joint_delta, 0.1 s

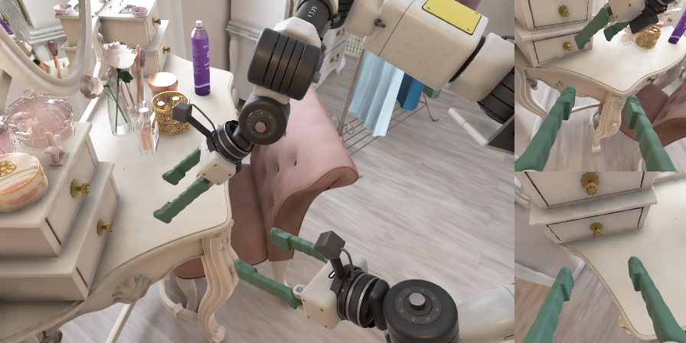R joints 143 41 -105 109 -71 -29 -17, 727 -298 151, 66 -9 -74, -14 -99 0, 80. L joints 84 9 -52 116 -54 -55 -98, 577 -145 157, 55 -72 -42, -79 -61 -1, 71. Torso joints 314. Camera 669 150 632, -17 -71 -69, -98 17 6

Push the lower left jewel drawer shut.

done
